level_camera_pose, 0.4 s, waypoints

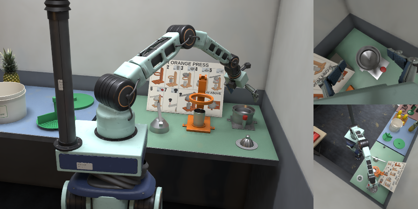R 474 622 1606, 45 79 43, 69 0 -72, 138. Base. Camera 771, 1 39 92, 100 -4 0
R618655652545579543569500428138 B500500500

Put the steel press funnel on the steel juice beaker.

R622675654545578543569500428138
